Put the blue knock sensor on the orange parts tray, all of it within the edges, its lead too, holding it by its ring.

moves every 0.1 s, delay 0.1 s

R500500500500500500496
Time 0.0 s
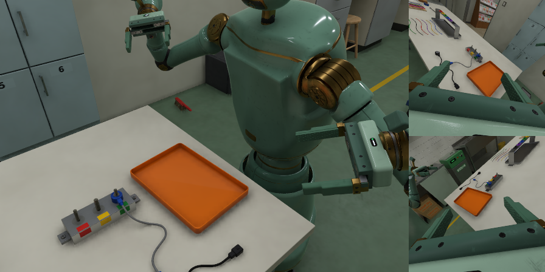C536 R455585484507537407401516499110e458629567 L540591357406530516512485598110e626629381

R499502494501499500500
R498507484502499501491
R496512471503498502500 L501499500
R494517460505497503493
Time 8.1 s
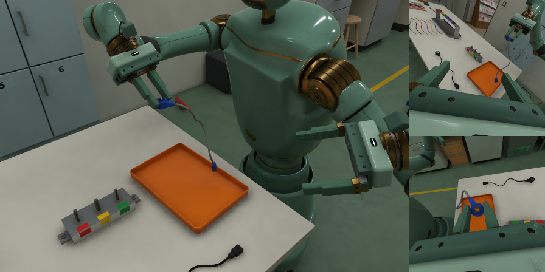C536 R475587402557566451433504426027e453591489 L540591357406530516512485598110e626629381

hold
hold
R501498501
hold
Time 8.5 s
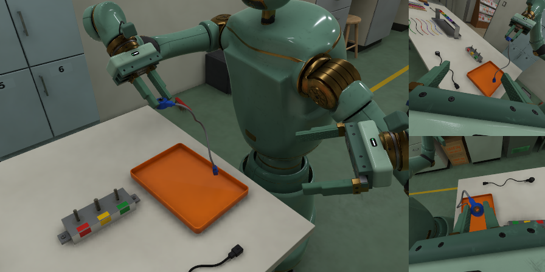C536 R475587402557566451433504426027e453591489 L540591357406530516512485598110e626629381

hold
hold
hold
hold
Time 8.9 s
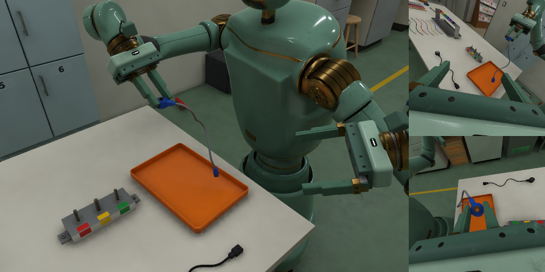C536 R476587402557566451433504426027e453590489 L540591357406530516512485598110e626629381

hold
hold
hold
hold
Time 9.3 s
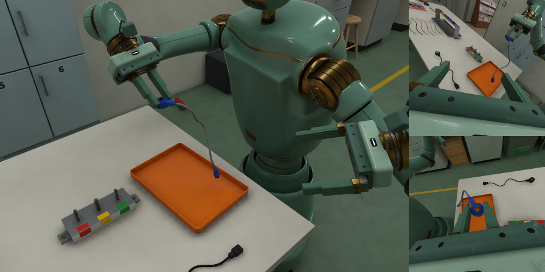C536 R475587402557566451433504426027e453590489 L540591357406530516512485598110e626629381

hold
hold
hold
hold
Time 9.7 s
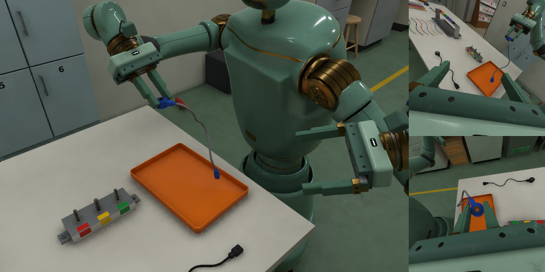C536 R475587402557566451433504426027e453590489 L540591357406530516512485598110e626629381

hold
hold
hold
hold
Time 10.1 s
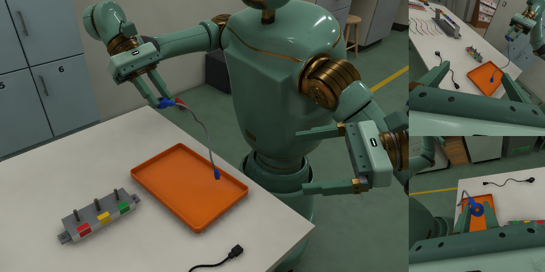C536 R475587402557566451433504426027e453590489 L540591357406530516512485598110e626629381

hold
hold
hold
hold
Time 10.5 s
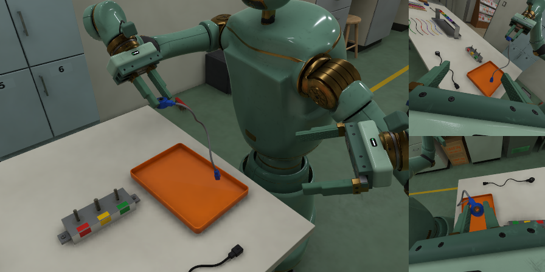C536 R475587402557566451433504426027e453590489 L540591357406530516512485598110e626629381

hold
hold
R500501501
R499509501501500500500e501509499
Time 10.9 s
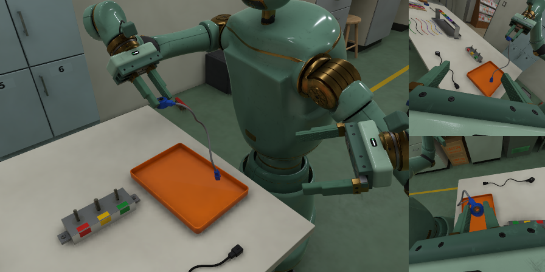C536 R475587402557566451433504426027e453591489 L540591357406530516512485598110e626629381

R498520502501499500500
R496529503
R493533506
R490535510500499501500
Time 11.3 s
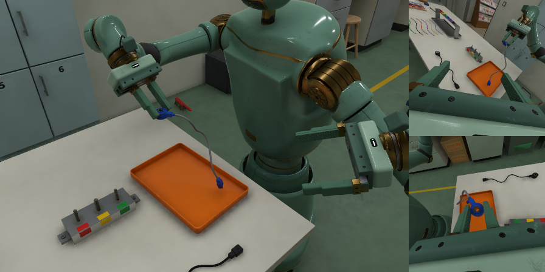C536 R474596403558566452434504425027e452596490 L540591357406530516512485598110e626629381

R488536513501499502500
R485539516
R484541518501500502500
R485544517501500503500
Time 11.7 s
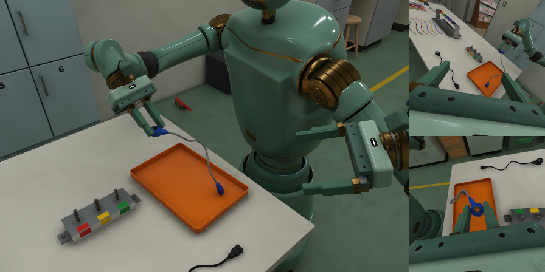C536 R468614410556568453434503425027e449608499 L540591357406530516512485598110e626629381

R487545515502500504500e499524518
R490544513502500503500e502524515
R491543510501500503500
R493540508501500503500
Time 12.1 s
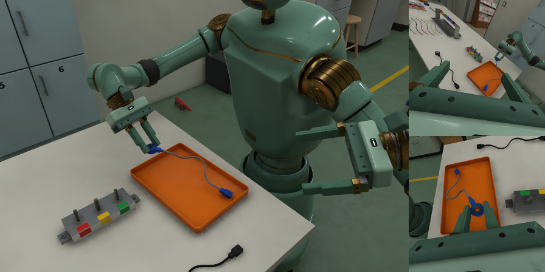C536 R463633415553572454434501425027e449618506 L540591357406530516512485598110e626629381

R496536506
R497531503
R498526502500500501500
R499520502
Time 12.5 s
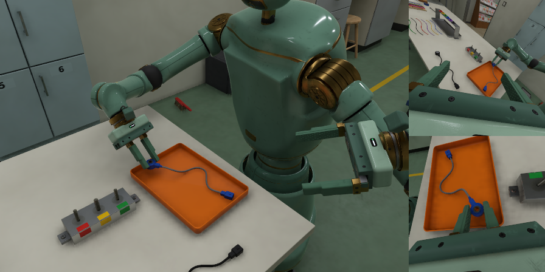C536 R461647416552573455434501425027e451624509 L540591357406530516512485598110e626629381

R500515501500500501500
R500508501
R501503500
hold
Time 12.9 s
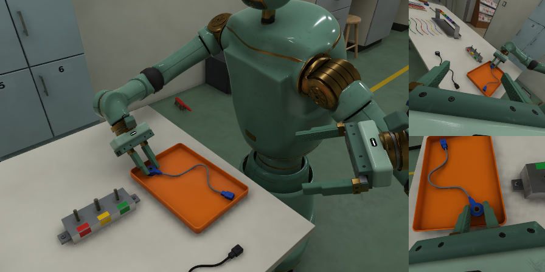C536 R461651417551573455434500425027e452625510 L540591357406530516512485598110e626629381

hold
hold
hold
hold
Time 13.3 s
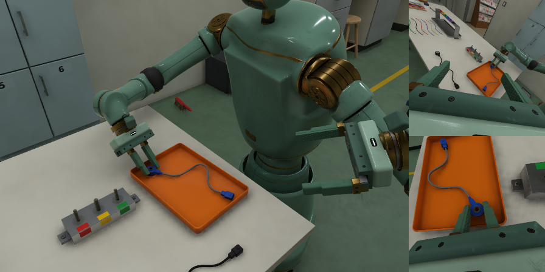C536 R461651417551573455434500425027e452626510 L540591357406530516512485598110e626629381

hold
hold
R500499500
hold
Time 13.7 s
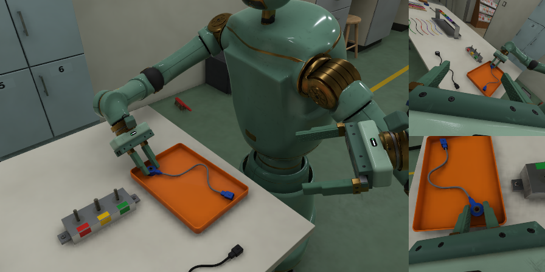C536 R461651417551573455434500425027e452626510 L540591357406530516512485598110e626629381

hold
hold
R501500501500500500512
hold
hold
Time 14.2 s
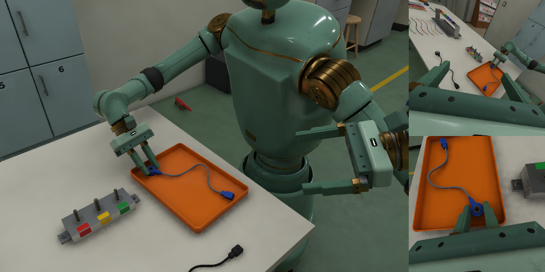C536 R461651417551573455434500425038e452625509 L540591357406530516512485598110e626629381

R500499500
R499498500
R498493502
R495485506
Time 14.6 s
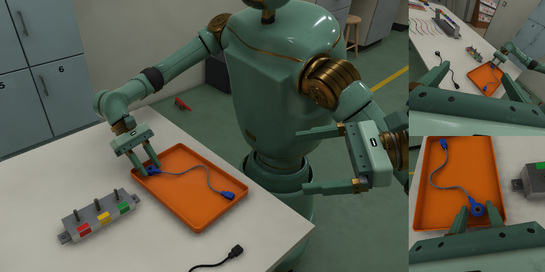C536 R461650417551573455434500425039e451625510 L540591357406530516512485598110e626629381

R491474509
R487465512500500500505
R484458514
R483454515500500500533
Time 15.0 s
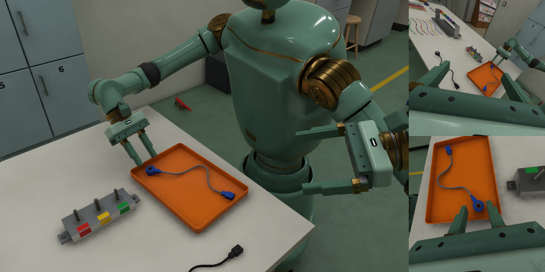C536 R457639421551573455434500425044e447617512 L540591357406530516512485598110e626629381

R484456514
R487462513500500500536
R491473509
R494483506
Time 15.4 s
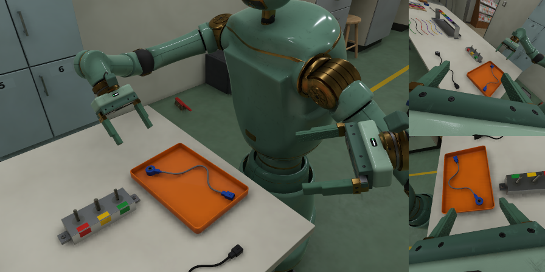C536 R451623426551573455434500425107e444609515 L540591357406530516512485598110e626629381

hold
R499497501
hold
hold
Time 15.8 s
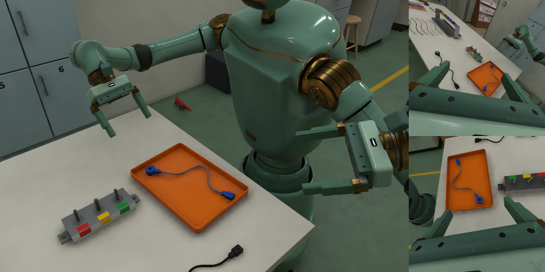C536 R449619427551573455434500425110e443606515 L540591357406530516512485598110e626629381

R501500500
Re501503497
hold
hold
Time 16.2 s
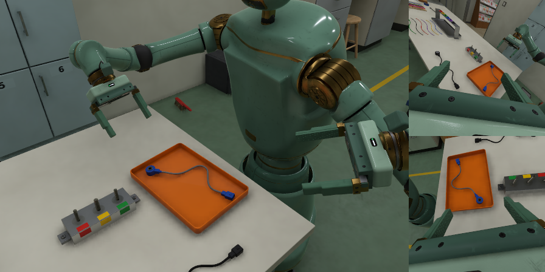C536 R449619427551573455434500425110e443607515 L540591357406530516512485598110e626629381

hold
hold
hold
hold
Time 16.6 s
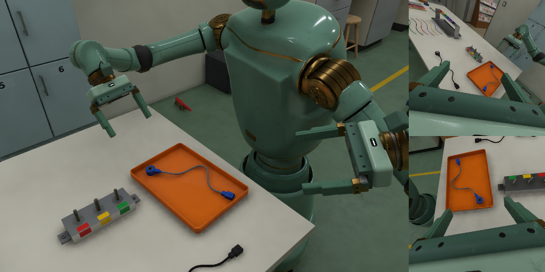C536 R449619427551573455434500425110e443607515 L540591357406530516512485598110e626629381

hold
hold
hold
hold
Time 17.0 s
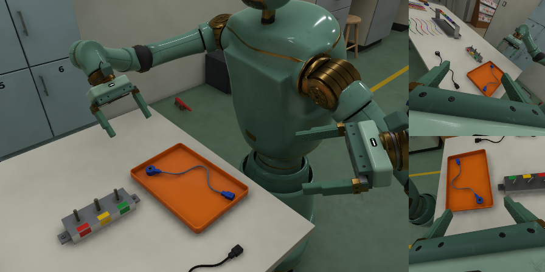C536 R449619427551573455434500425110e443607515 L540591357406530516512485598110e626629381

done
